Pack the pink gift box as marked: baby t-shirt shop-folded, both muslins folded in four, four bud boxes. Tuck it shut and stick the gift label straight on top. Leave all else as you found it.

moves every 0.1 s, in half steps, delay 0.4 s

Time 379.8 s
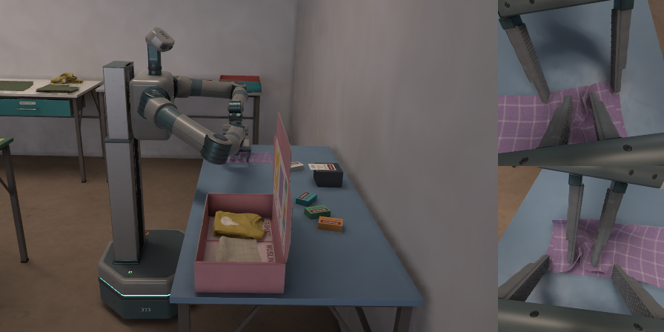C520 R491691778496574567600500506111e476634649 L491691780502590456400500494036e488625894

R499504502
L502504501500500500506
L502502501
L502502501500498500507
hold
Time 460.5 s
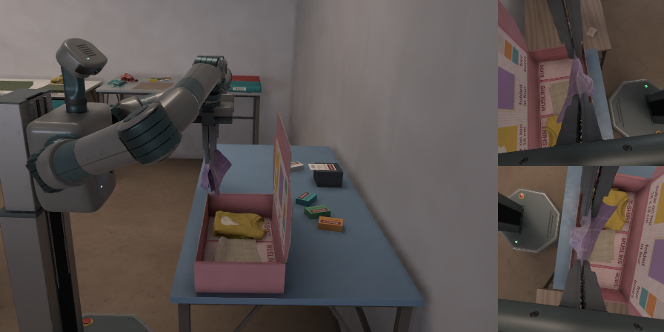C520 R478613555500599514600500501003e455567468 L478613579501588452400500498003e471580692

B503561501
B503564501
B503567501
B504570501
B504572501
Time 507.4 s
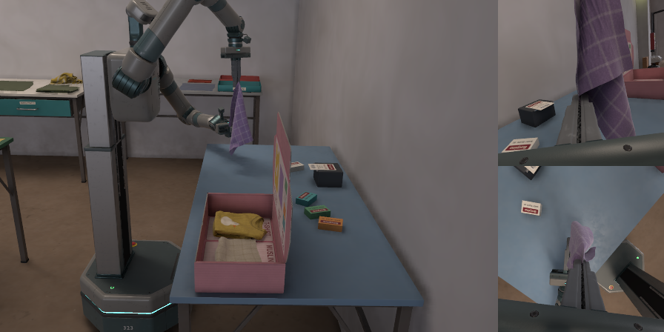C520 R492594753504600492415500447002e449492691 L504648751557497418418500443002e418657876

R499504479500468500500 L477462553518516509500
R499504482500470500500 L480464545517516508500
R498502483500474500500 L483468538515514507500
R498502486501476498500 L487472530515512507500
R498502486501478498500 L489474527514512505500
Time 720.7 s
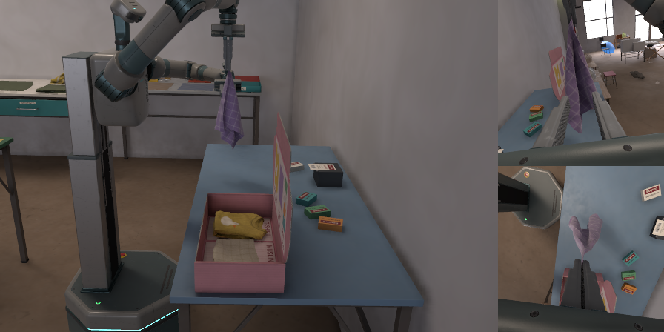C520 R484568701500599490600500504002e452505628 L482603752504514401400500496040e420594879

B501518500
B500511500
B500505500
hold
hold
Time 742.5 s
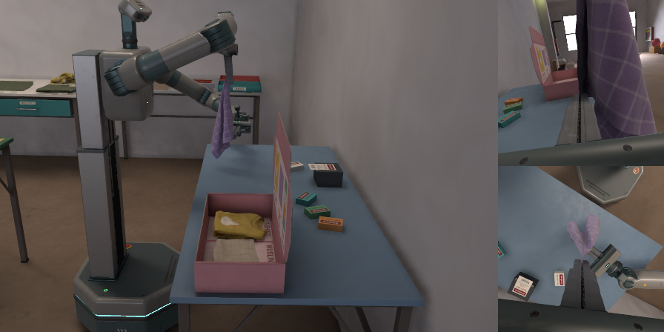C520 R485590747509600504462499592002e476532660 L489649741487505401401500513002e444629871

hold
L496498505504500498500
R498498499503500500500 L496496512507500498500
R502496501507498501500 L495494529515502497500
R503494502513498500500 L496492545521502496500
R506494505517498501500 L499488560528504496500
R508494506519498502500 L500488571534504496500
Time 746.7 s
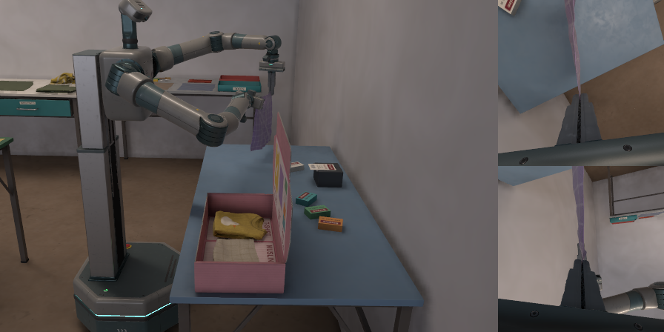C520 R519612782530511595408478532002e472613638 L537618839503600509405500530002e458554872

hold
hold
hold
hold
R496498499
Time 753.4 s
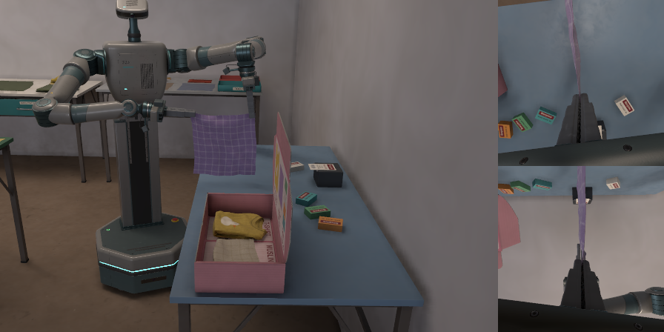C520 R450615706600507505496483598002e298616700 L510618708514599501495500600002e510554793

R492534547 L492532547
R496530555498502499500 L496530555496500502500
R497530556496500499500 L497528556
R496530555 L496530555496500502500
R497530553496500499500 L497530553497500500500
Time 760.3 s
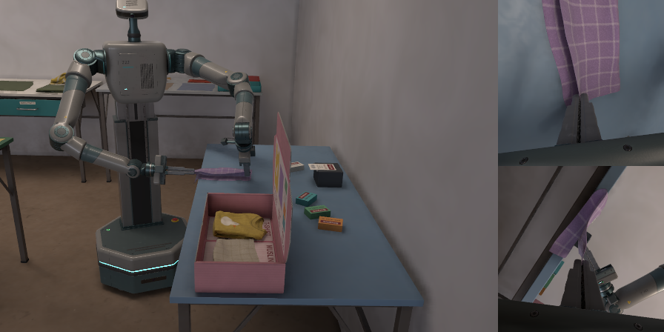C520 R447685719600504503502410544002e302648719 L507688721510588547499453588002e493594768

R499500502503502500500
R497500500507502501500 L499498502
R498502499514502501500
R498504496523500500500 L497498500
R498508496528500499500
R498510496533502500500 L497498500
R500510497534502501500 L497498500
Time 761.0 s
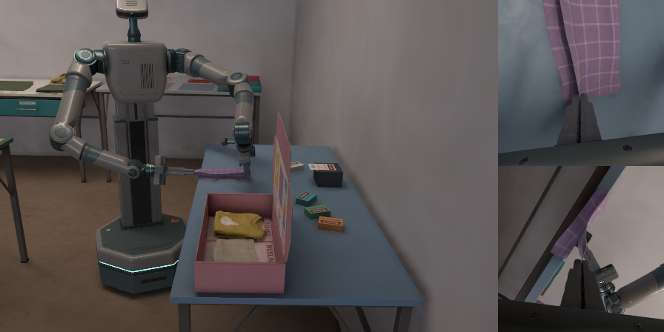C520 R447686719600504503502409542002e302648719 L507688721510588546499454589002e493594768

R498508499532502502500 L497498500
R498504499524500501500
R498504499516500502500
hold
R499498502
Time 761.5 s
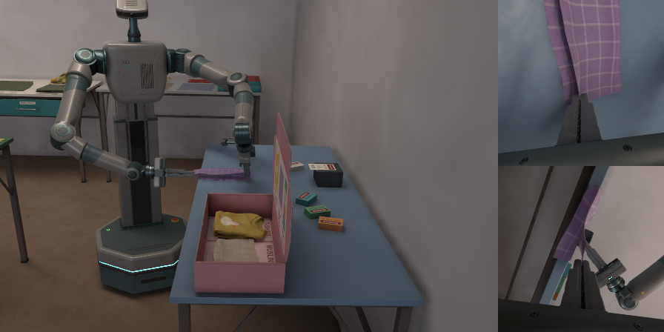C520 R447688718600504503503403524002e303646718 L507688721510588546499454589002e493594768

hold
hold
hold
R499498502501500498514 L499498502500498500514
hold
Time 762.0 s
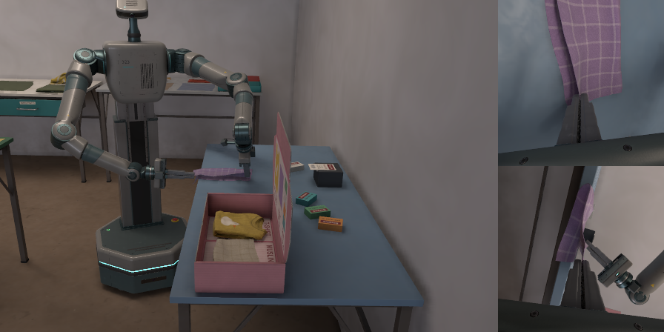C520 R447689717600505503504401513002e304645717 L507688721510588546499454589002e493594768

hold
hold
hold
hold
hold
R496498502 L497496498
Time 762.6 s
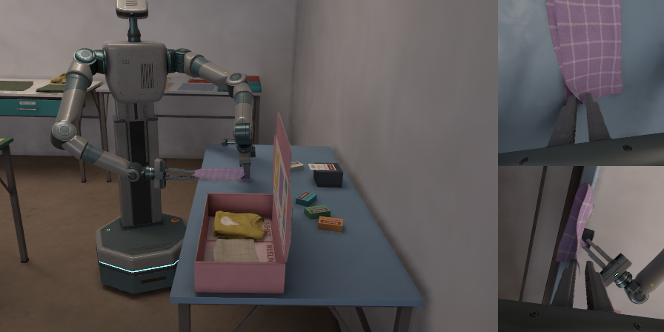C520 R447689717600504503504401512016e305645717 L507688721509588546498454589016e492594768

R492498501 L498496493
R483498502 L498496483
R476500502 L497496475
R466502501 L499492466
R462502501 L498488460
R457502500 L498480460
R456500501 L497474465
R454498500e468486493 L496464476
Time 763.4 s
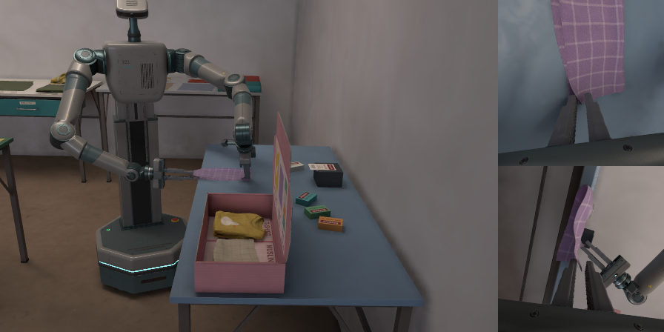C520 R445689717600504503504401512016e303645717 L507688718509588546498454589016e490595765

R458498503e471486492 L493458487
R460496502e472488494 L491452495
R466498501e476490494 L490450500
R472498501e481490495 L488454503
R478498503e488492496 L488458503
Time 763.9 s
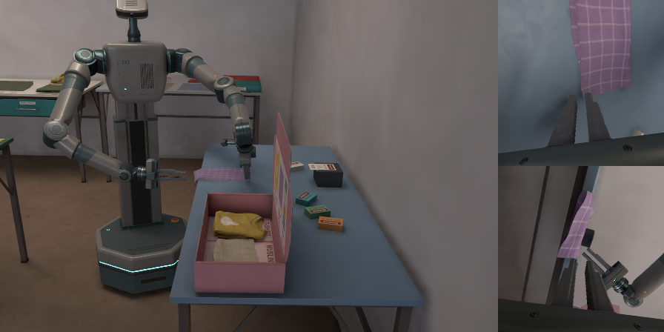C520 R437690717600504503504401512016e296644716 L507685710509588547498453588016e479598757

R484498501e494494498 L489468504
R489498501e497496498 L492476504
Re501496498
hold
hold
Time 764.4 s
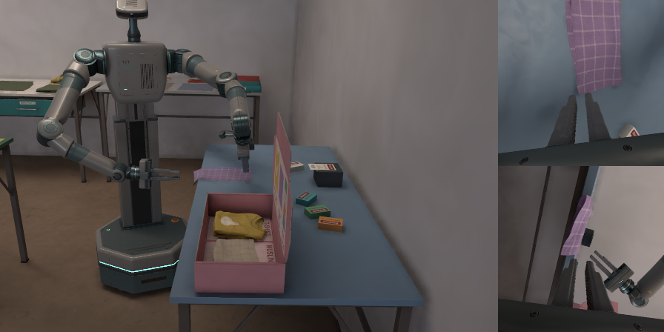C520 R430690717600504503504401512016e290642716 L505676709509588546498454589016e482591758

hold
hold
hold
hold
L498498506
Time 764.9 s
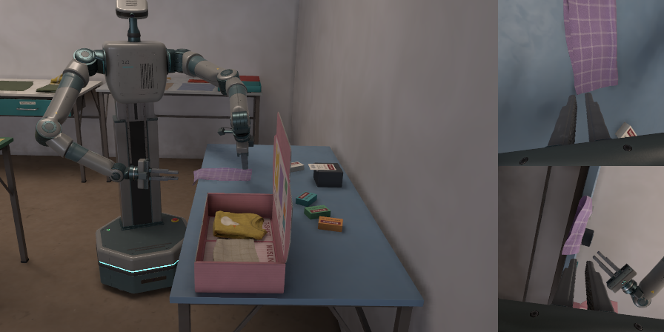C520 R429690717600504503504401512016e289641716 L504673709509588546498453589016e483589758

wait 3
R497498500503502500500 L498496503497500500500
R496498499507504498503 L497496500494500501500
R490498497516506495500 L495496494488498503500
R486498495525508491500 L491496488481496505503
R482498494534510489500 L488494480472492506500
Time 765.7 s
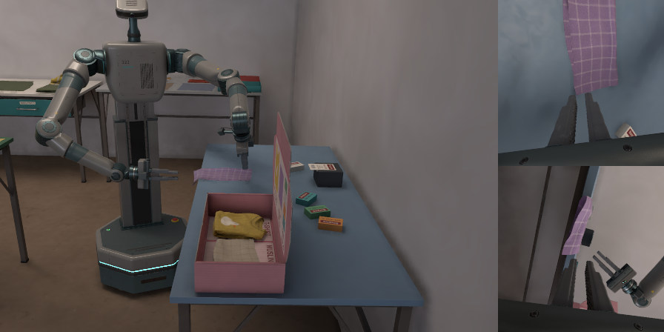C520 R429690717600504503504401512016e289641716 L504673709509588546498453588016e483589759

R479498491540512488503 L481492475468492508500
R479496488543512487500 L476490472464490510500
R479496488544512486500 L472486468465490513503
R477496487544514486500 L467482464463488515500
R477496487544514486504 L461480462465488516500
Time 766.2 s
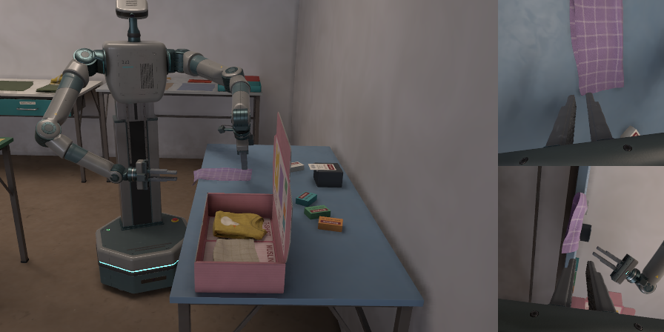C520 R427690716600500499500400499019e288643717 L503673707507592538497462592019e489586763

R477496487545514487500 L455478460465488516500
R478496486544514486500 L451474459465488516500
R477498487545514487500e491514515 L448472460465488519500
R477496487544514486505 L443470459466486521504
R479494488544514486500 L441468459467486523500e522502530
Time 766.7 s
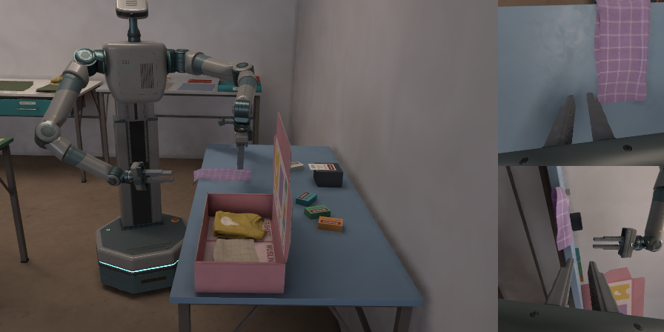C520 R423689713599493489490405469026e285647721 L498671700497599514492486599022e500582773

R479492488544514486500 L438464459467486523500
R479492488544512486500 L435460460466486524500
R477492487545512484504 L433460463468486525500
R477492487545514484500 L429460465469488527500
R478492486544514486500 L429458465470488530504
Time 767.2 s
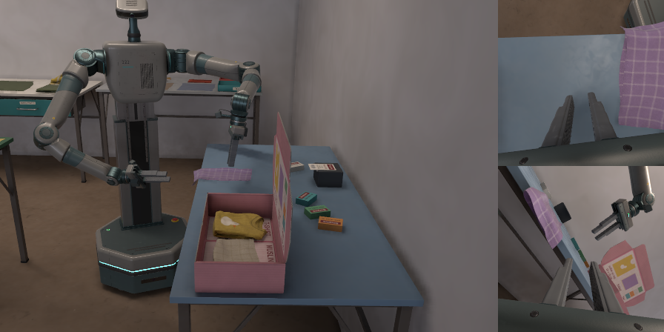C520 R418689710597489476477421442031e281650725 L487666691484598489483508598026e506582782

R477492487545514487500 L426456465470488530500
R478490486545514487504 L426454468471486531504
R479490488544512486500e485502513 L425454470471488531500
R479488488544512486500e484500511 L425454472473488532500
R477488487544514486500e484500511 L424450474471488534500
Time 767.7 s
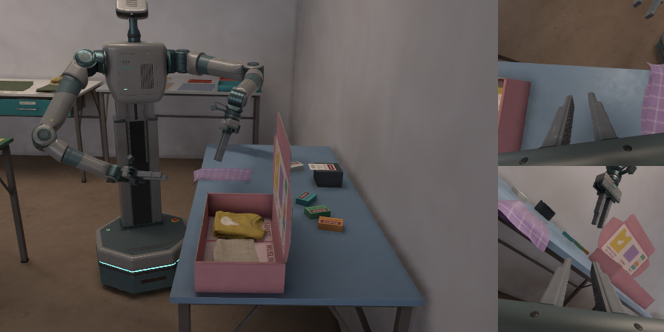C520 R414688707593489464464446424035e277653729 L473658683470589466471526592027e510584789

R477488487544514486504 L423448478473488535500
R477488487542512482500 L422438480473490538500
R477484487540512478500 L421430482475490539504
R477484487538512474500 L421418484474490540500
R475484486536512473504 L421410487475490542500e499520504
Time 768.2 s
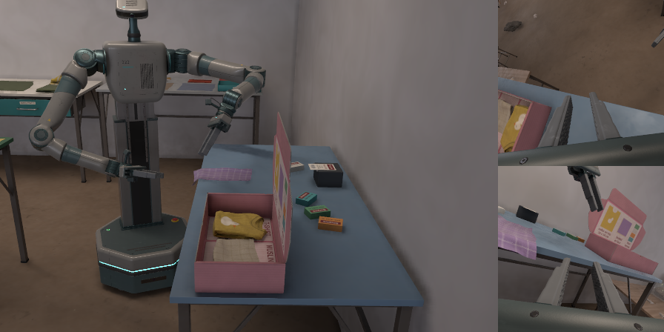C520 R410686704588494453453477415039e273654732 L458649676456572446456535583031e513589793

R475482486536510470500 L422404496477492543500
R475482486535510469503 L425402502478492544503
R475480486533510467500 L428402508481494544500
R475480486532510469500e496508515 L431402510483494545500
R475480486530510468500e497506513 L437408512484494546500
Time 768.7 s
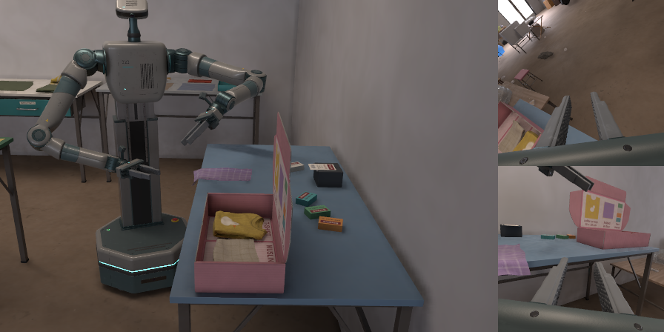C520 R405683701583497444445510417047e270655735 L442635672445547431440535572035e513594796

R475478486530512468504 L441414515484494546503
R475478486530510468500 L445424518489494547500
R475478486530510468500 L450432522493494548500
R475478486530510468500 L459444527496494548500
R480476487529510469504 L465454529496494548500
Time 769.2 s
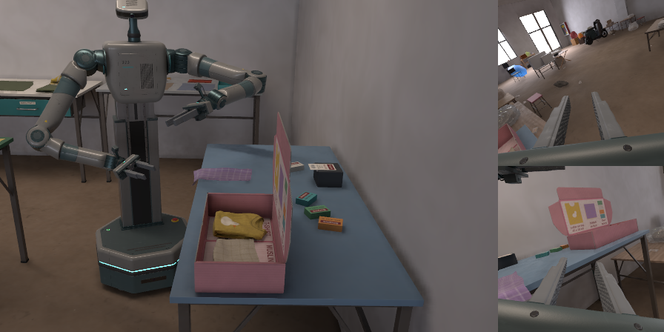C520 R400680698577493437445541428050e268657739 L429615672438519424427523564038e513594797

R486476492529510469500 L474464530498494549500
R491476495528510471500 L480474530500494548504
R496476499528510471500e513514510 L485482529503494548500
R497474500526510472503 L489488527503492548505
R499474502526508472500 L494490528505492549500
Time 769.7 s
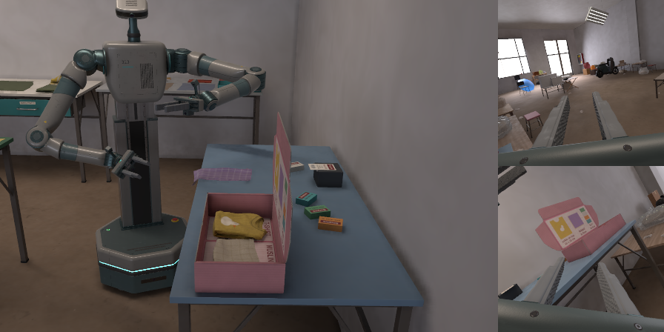C520 R395675695571491430453568443058e266658742 L419602676440493420420501560041e513591795

R499474502526508472500 L499494527506492548506
R499472502526508472500 L505498526507490546500
R499472502526510472504 L506506525510490546500
R499472502525510474500 L510516523510490546500
R500472503525508474500 L510526523512490547500e481556505
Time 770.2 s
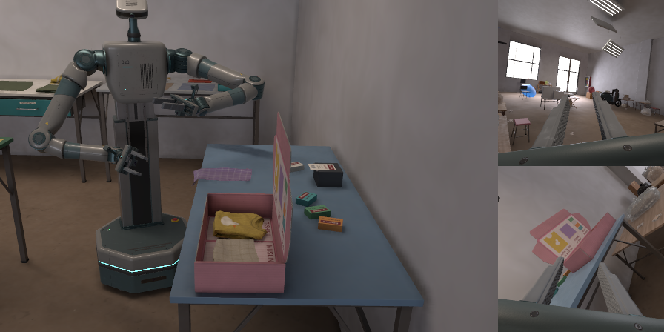C520 R394671694564492424465586462061e268661745 L416599681450476417422472556041e511603796

R500472503522508474500 L512532524513488545500
R499472502521508476503 L512536527513488545503
R499472502518506481500 L515542527514486544500
R499470502515504484500e514502495 L515548527515486542500
R499470502513504487500 L516554528517484543500
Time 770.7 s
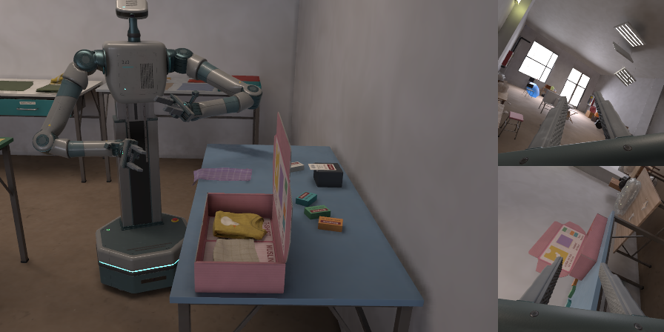C520 R394665694558495418481596481065e271664748 L418601686465467412433444548047e508614798

R499468502511504489503 L516560528518484542503
R499470502510504490500 L517564531518484542500
R499468502507502491500 L515568532518484542500e470558520
R499468502505502494500 L514572534519484540500e465558519
R499468502502502497504 L512576537521482539500e465558519
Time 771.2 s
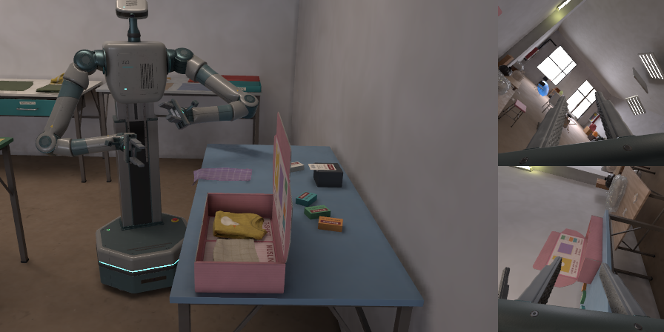C520 R395660694554498416494600494068e273666749 L421610691484469406451420535050e503627800

R499468502 L511580539523480538500e462560519
R499466502 L508582542522480537503e461558521
R499468502 L507578541521482534500
R499472502 L505572539518484532500
R499478502 L501556531514488524500
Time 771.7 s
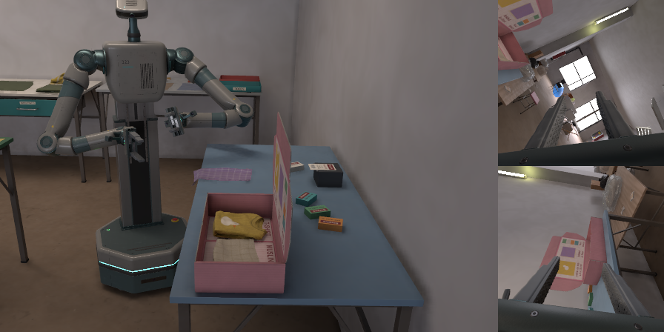C520 R394654694552500415500600500075e275666748 L425624698503480402474405518053e497639805

R499484502 L500540523511492516500
L500522513
L499508507502498504500
hold
hold
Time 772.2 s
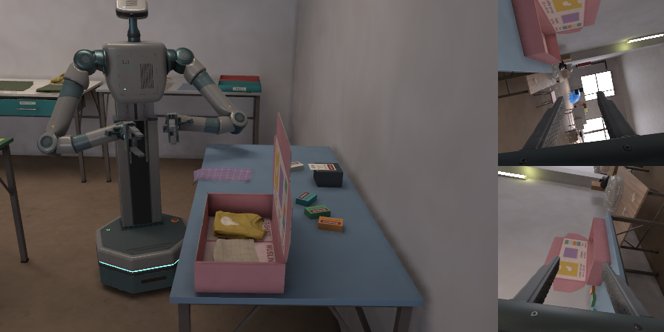C520 R394648694552500414500600500075e277665746 L426640705517497402496400502056e490650809

L499498502
hold
hold
hold
L500498500
hold
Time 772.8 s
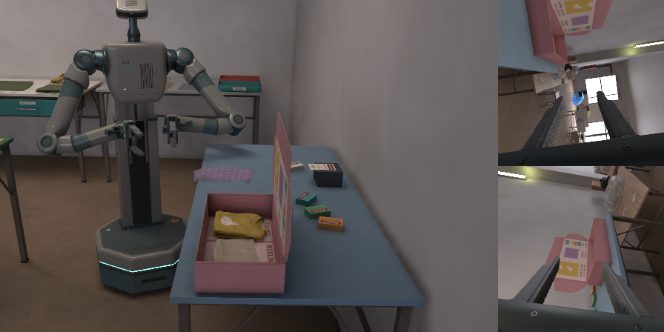C520 R394647694552500414500600500075e277665746 L426643707519500402500400500056e488652811

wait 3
B500496504
B500490512
R497496500 B500483521
B500476528
B500469536
B500463544
B501458552
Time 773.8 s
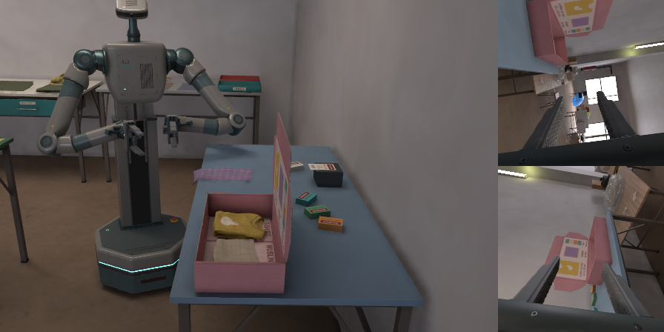C520 R395647694553500415499600500075e277665744 L427643707521500402500400500056e487652812

B501452558
B502447564
R497500500 B502443569
B503440574
B503437577
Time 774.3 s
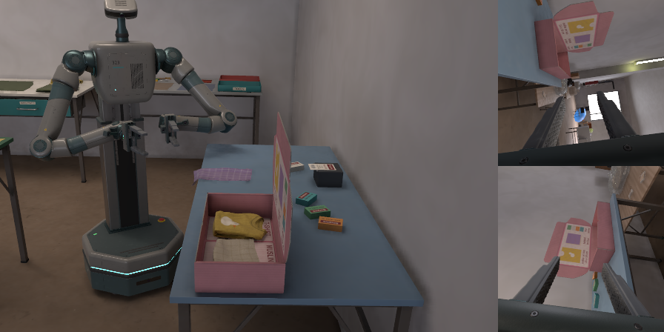C520 R400647694565500424500600500075e275665727 L429643712535500406500400500056e474652824

B503434580
B503432582
B503431584
B503432584
B504432583
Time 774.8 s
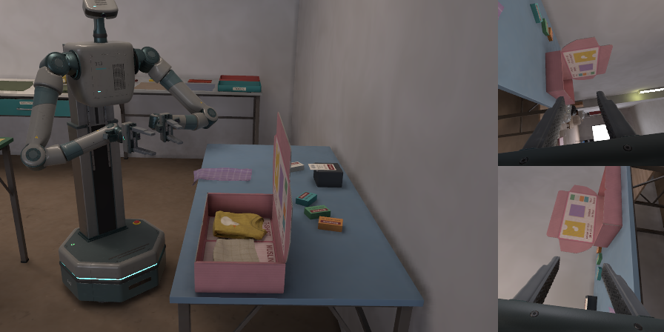C520 R408647697582500443500600500075e280665695 L432643721558500418500400500056e446652841

B504433581
B503435578
B502439575
L499498502 B502442571
B502446566
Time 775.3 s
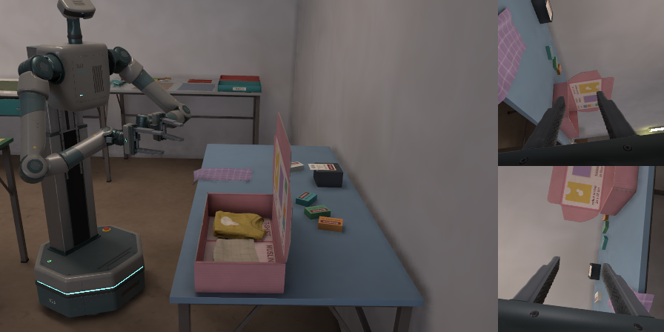C520 R416647702596500471500600500075e295665661 L432643732580500440500400500056e408652851

B502450561
B501455555
B501461548
B500467540
B500473532
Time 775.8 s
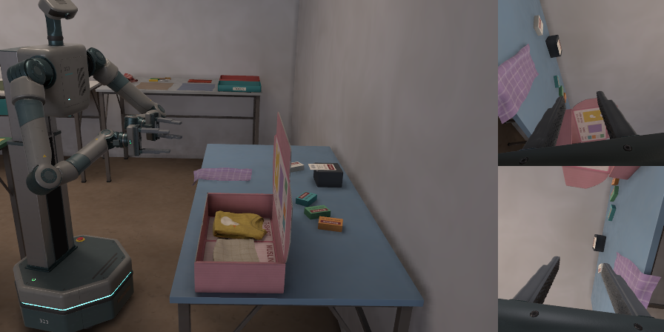C520 R422647708600500499500600500075e317665636 L429643742593500464500400500056e374652850

B500480524
B500488515
B500495507
hold
hold
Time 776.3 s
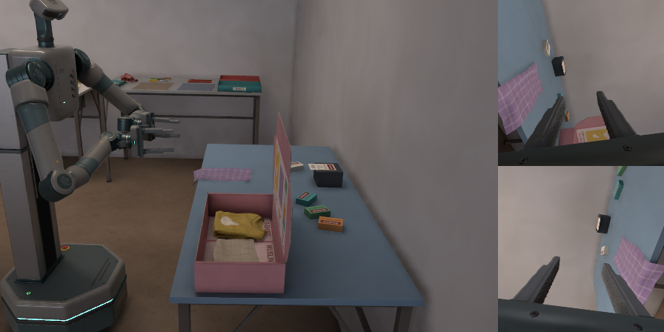C520 R425647713599500516500600500075e333665624 L426643747598500481500400500056e353652844

hold
hold
hold
R498502499 L498502499
R497512500e502514501 L497512500e500514500
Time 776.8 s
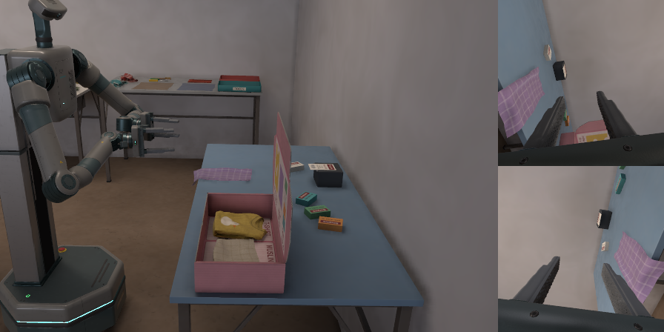C520 R426647714598500518500600500075e336665623 L426643749599500483500400500056e350652843

R497526500e502528501 L497526500e500528500
R497542500e502544501 L497542500e502542501
R500554500e500552500 L500554500e500552500
R500562500e497556500 L500562500e497556500
R498562499e497556500 L498564499e496558499
